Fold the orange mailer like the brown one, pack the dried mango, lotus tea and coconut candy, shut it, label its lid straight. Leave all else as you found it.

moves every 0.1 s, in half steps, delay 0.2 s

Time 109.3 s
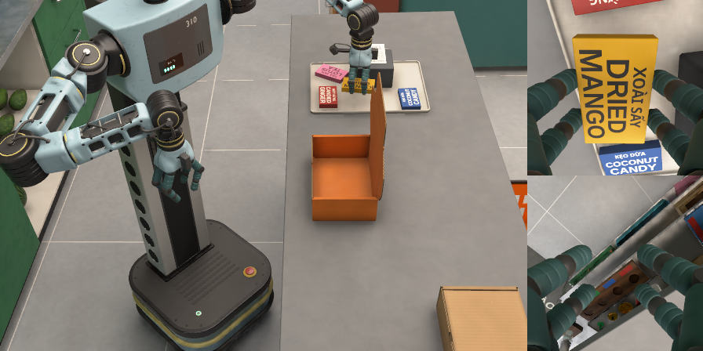C544 R439753507500600500571500570034t519475631i519525631m481525631r481475631e365712490 L557784644500600500521500598050t519533631i519467631m481467631r481533631e507703696

hold
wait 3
L488456482500498500500
L476420460
L453418424500496500500
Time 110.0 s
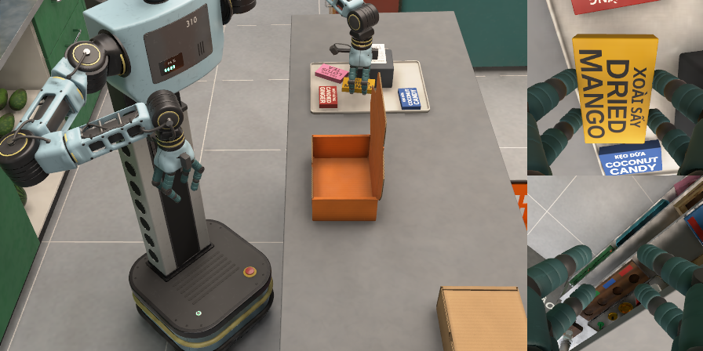C544 R439753507500600500571500570034t519475631i519525631m481525631r481475631e365712490 L557784644500600500521500598050t519533631i519467631m481467631r481533631e507703696

L432446393500494500500e533500479
L420474371500492502500e560502460
L416488361500492502500e576502442
L419492357498492502500
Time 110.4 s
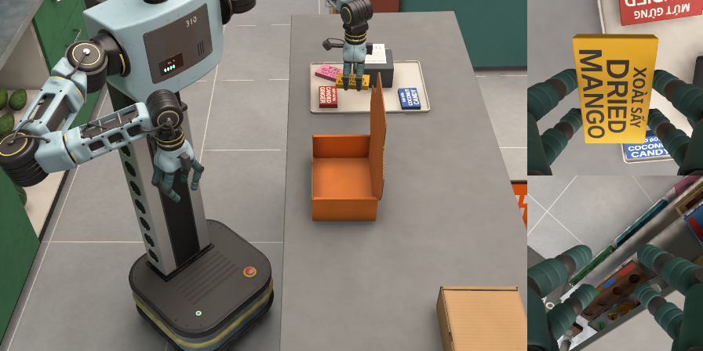C544 R439753507500600500571500570034t519475631i519525631m481525631r481475631e365712490 L550773631501600500519500598050t519533631i519467631m481467631r481533631e508703695

L425494356498492500500
L443496350498492500500
L462498344498492500500
L481500337498494500500
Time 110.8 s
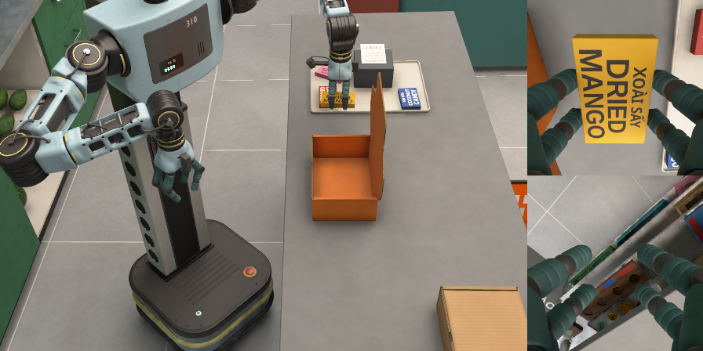C544 R439753507500600500571500570034t519475631i519525631m481525631r481475631e365712490 L538772608500600501514499599050t519533631i519467631m481467631r481533631e522702684

L491502335498494500500
L496502334498494500500e551494333
L499502335e531494333
L501502335498494498500
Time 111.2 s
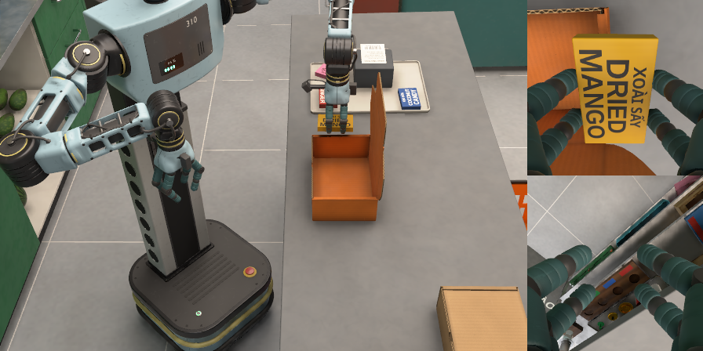C544 R439753507500600500571500570034t519475631i519525631m481525631r481475631e365711490 L535772585500600501510499599050t519533631i519467631m481467631r481533631e537701659

L501506339498494498500
L500534353
L501568378496496499500
L499610421
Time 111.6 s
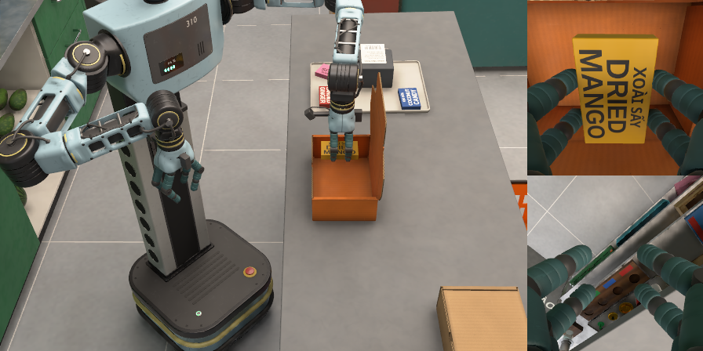C544 R439753507500600500571500570034t519475631i519525631m481525631r481475631e365711490 L535773555500600501506499600050t519533631i519467631m481467631r481533631e540701632

L498632460e474564440
L498616488e481552463
L500582500
L500544502
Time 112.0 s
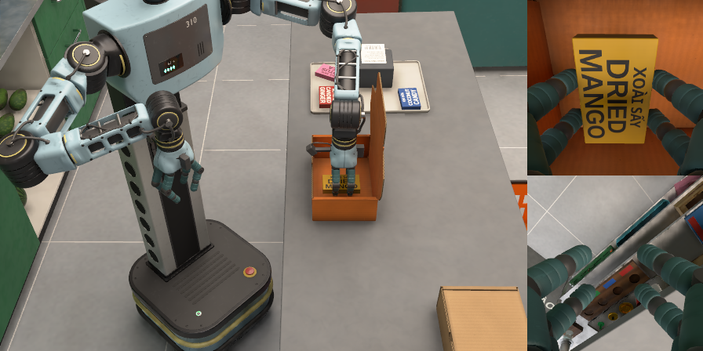C544 R439753506500600500571500570034t519475631i519525631m481525631r481475631e365711490 L535791541500600501505499600050t519533631i519467631m481467631r481533631e536709614

L500518502
hold
hold
hold
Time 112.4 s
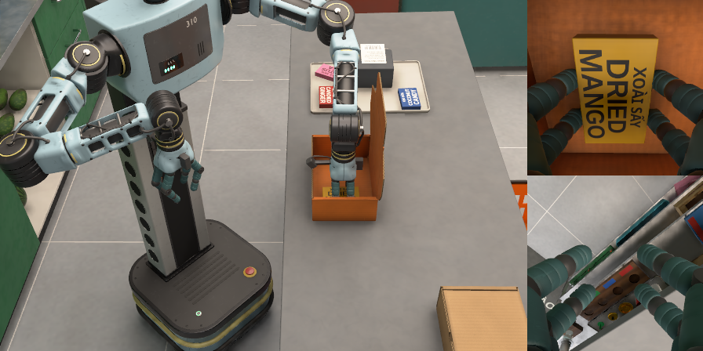C544 R439753507500600500571500570034t519475631i519525631m481525631r481475631e365711490 L535798541500600500505500600050t519533631i519467631m481467631r481533631e535713612

hold
hold
L501498504
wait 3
Lt500494500i500510499m500510499r500490499
Lt500498500i500503500m500503500r500497500
Lt500501500i500499500m500499500r500501500
Lt500503500i500497500m500497500r500503500
Lt500505500i500495500m500495500r500505500
Lt500508500i500492500m500492500r500508500
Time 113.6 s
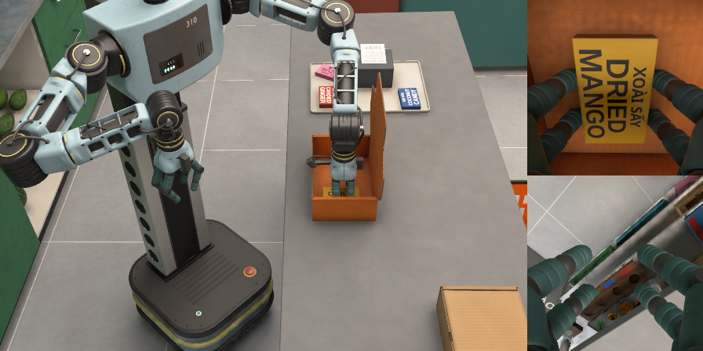C544 R439753507500600500571500570034t519475631i519525631m481525631r481475631e365711490 L536799541500600500505500600053t519534631i519465631m481466631r481534631e535713612

Lt500506500i500494500m500494500r500506500
hold
L498492502i500499500
L498456502
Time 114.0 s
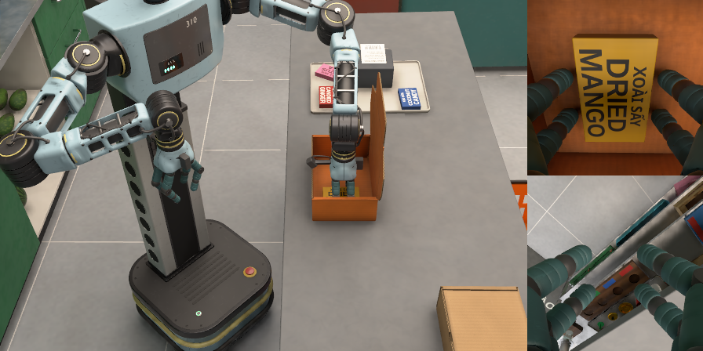C544 R439753507500600500571500570034t519475631i519525631m481525631r481475631e365711490 L536798541500600500505500600066t519541631i519459631m481459631r481541631e535713612

L499412506
L499372516
L499360535500502502500t500503500i500497500m500497500r500503500e521434547
L497388580500506502500e525442585
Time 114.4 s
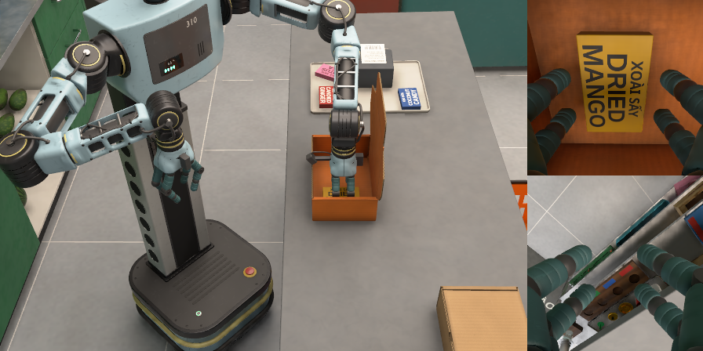C544 R439753506500600500571500570034t519475631i519525631m481525631r481475631e365711490 L536793541500600500505500600068t519542631i519458631m481458631r481542631e536711614

L496430625502510502500
L494468660502512500500
L493486676502514502500
L494494678502514502500
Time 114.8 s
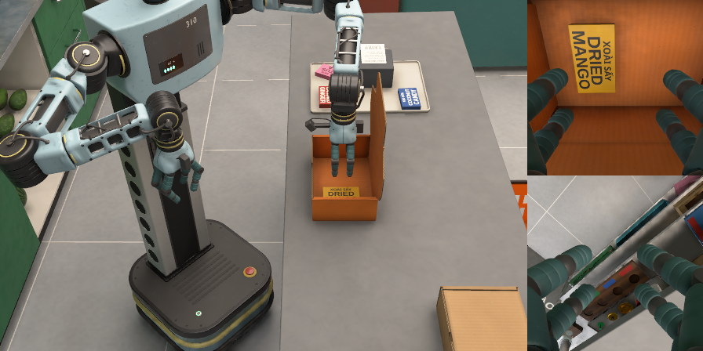C544 R439754506500600500571500570034t519475631i519525631m481525631r481475631e365711490 L535774551500600499508501600073t519545631i519456631m481456631r481544631e540701627

L492496679502514502500
L491498677502514502500
L494498678502514502500
L498500678502516502500
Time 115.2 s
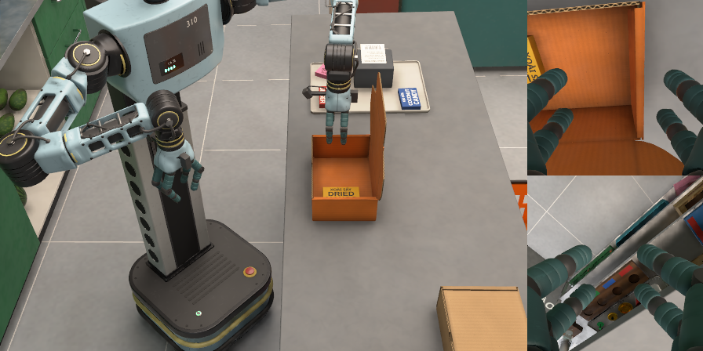C544 R439753507500600500571500570034t519475631i519525631m481525631r481475631e365711490 L535772580500600499515501599074t519545631i519455631m481455631r481545631e538701655

L504500678502518500500
L508502678502520500500e355508634
L512502677502522500500e345506613
L511504675502524502500e342508590
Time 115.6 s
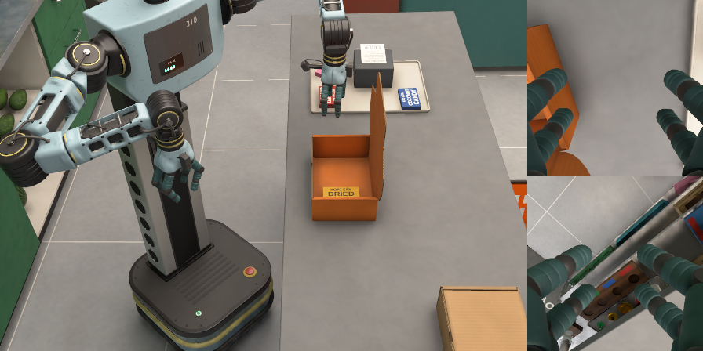C544 R439753507500600500571500570034t519475631i519525631m481525631r481475631e365712490 L535772605500600499523501597074t519545631i519455631m481455631r481545631e522702684

L512504677504524499500
L512504677504524499500
L512504679504524499500e370484531
L514504679502524500500e389490517
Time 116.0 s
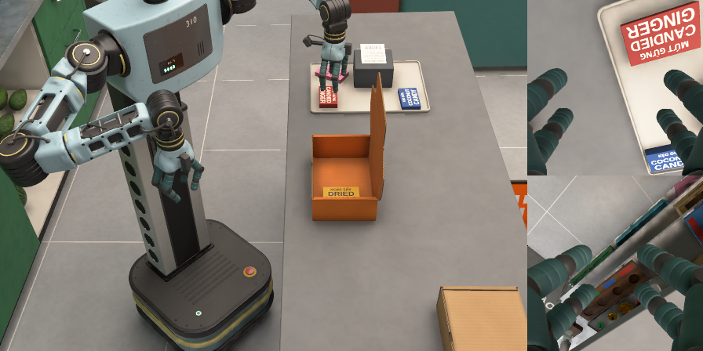C544 R439753507500600500571500570034t519475631i519525631m481525631r481475631e365712490 L537772638500600498537502593074t519545631i519455631m481455631r481545631e496703701

L509508675502524500500e408490510
L496534658502520500500e431484503
L481558634502516500500e455460500
L479554590e480460500
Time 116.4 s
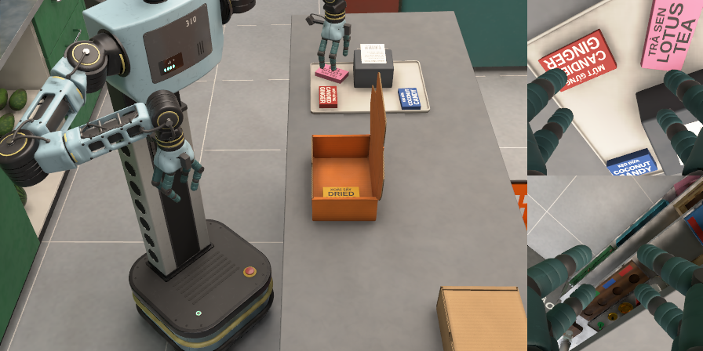C544 R439753507500600500571500570034t519475631i519525631m481525631r481475631e365712490 L540773666500600499549501587074t519545631i519455631m481455631r481545631e476701705

Re500500500 L485532550e492472500
hold
hold
hold
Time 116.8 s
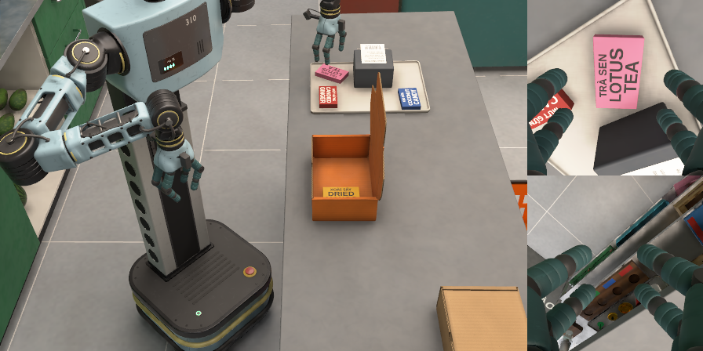C544 R439753507500600500571500570034t519475631i519525631m481525631r481475631e365711490 L538781684499600499555501584074t519545631i519455631m481455631r481545631e471696705

L498498500502500500500
hold
hold
hold
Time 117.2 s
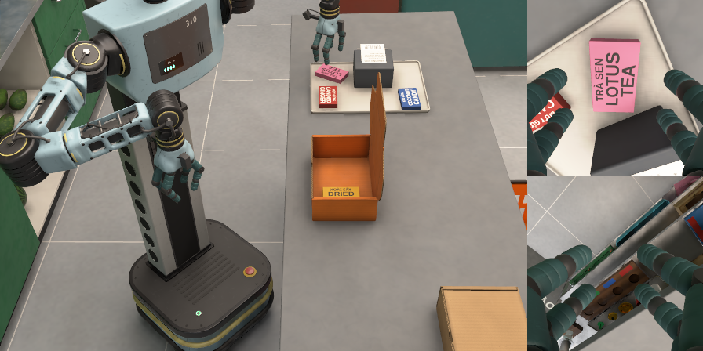C544 R439753507500600500571500570034t519475631i519525631m481525631r481475631e365712490 L537781684500600499555501584074t519545631i519455631m481455631r481545631e470696705

hold
hold
L497500496
hold
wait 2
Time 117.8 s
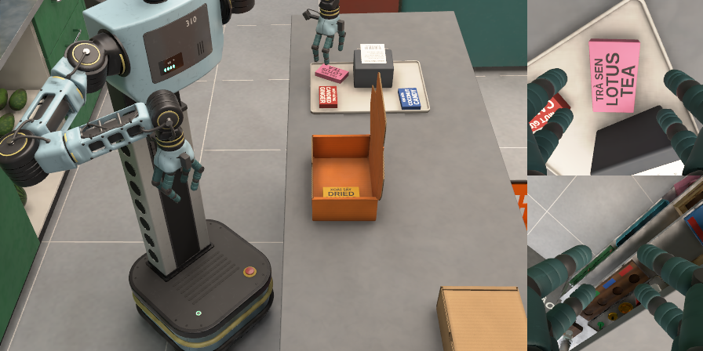C544 R439753507500600500571500570034t519475631i519525631m481525631r481475631e365712490 L537781684500600500555500584074t519545631i519455631m481455631r481545631e471696705

hold
L509518494e526498499
L519538490500502500500e545490500
L522558488
L519566490
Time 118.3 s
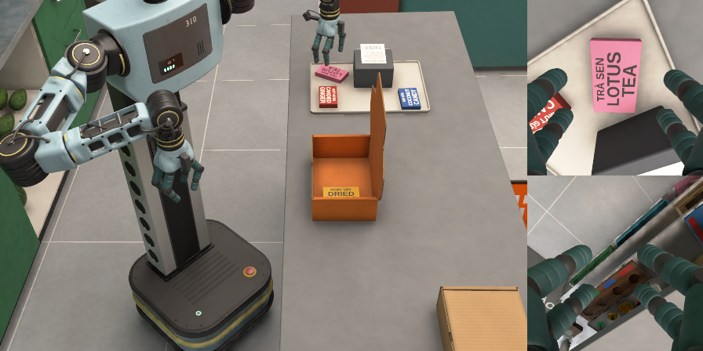C544 R439753507500600500571500570034t519475631i519525631m481525631r481475631e365712490 L538783683500600500555500584074t519545631i519455631m481455631r481545631e471696705

L509568494
L502564498
L498546500
hold
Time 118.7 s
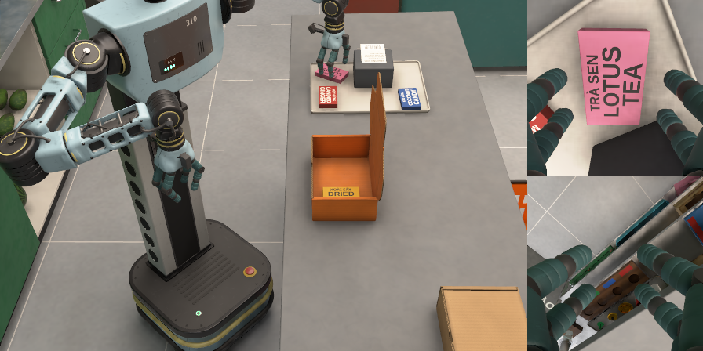C544 R439753507500600500571500570034t519475631i519525631m481525631r481475631e365711490 L541794682499600500556501583074t519545631i519455631m481455631r481545631e481696705

hold
Lt500495500i500505500m500505500r500495500
hold
Lt500495500m500505500
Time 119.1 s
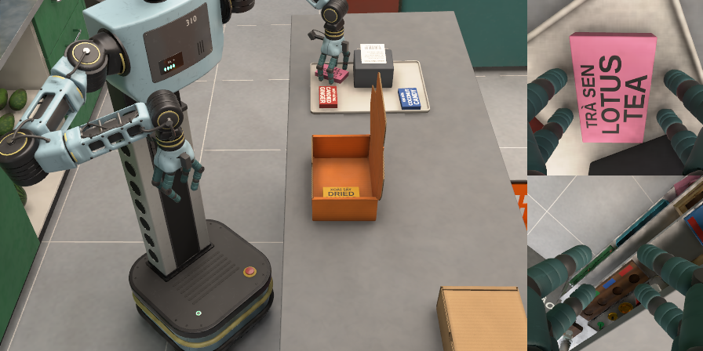C544 R439753507500600500571500570034t519475631i519525631m481525631r481475631e365711490 L541798682500600500556500583073t519545631i519455631m481455631r481545631e484698704

Lt500495500i500505500m500505500r500495500
Lt500495500i500505500m500505500r500495500
Lt500495500i500505500m500505500r500495500
Lt500495500i500505500m500505500r500495500
